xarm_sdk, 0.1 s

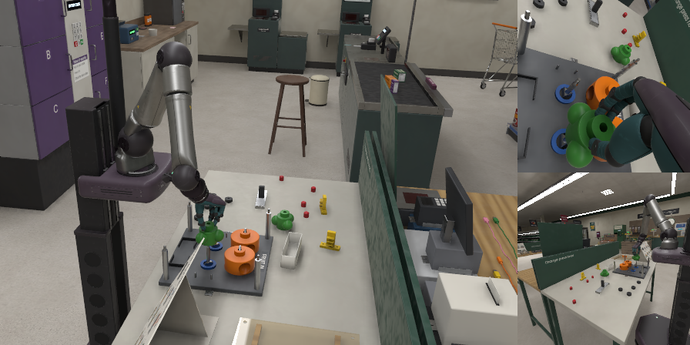R 340 -148 175, 0 0 -100, 45 89 0, 27, tips 14 25 124, 23 67 125, 5 67 125, -10 43 56, -22 41 51. Base. Camera 647 -1486 964, -10 91 -40, 99 13 4
arm.set_servo_cartesian([339.5, -148.0, 174.6, -179.9, 0.2, 153.1])
arm.set_gripper_position(240)
arm.move_thumb(14.4, 24.9, 124.3)
arm.move_index(23.3, 66.6, 125.0)
arm.move_middle(5.4, 67.4, 125.3)
arm.move_ring(-9.9, 42.9, 55.8)
arm.move_little(-21.7, 41.4, 50.8)
base.move(0.0, 0.0, 0.0)

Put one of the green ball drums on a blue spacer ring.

arm.set_servo_cartesian([338.6, -147.8, 167.5, -180.0, 0.4, 153.4])
arm.set_gripper_position(111)
arm.move_thumb(16.2, 50.9, 116.4)
arm.move_index(21.7, 54.4, 121.2)
arm.move_middle(5.3, 54.2, 120.4)
arm.move_ring(-10.0, 42.3, 56.0)
arm.move_little(-21.0, 40.5, 51.3)
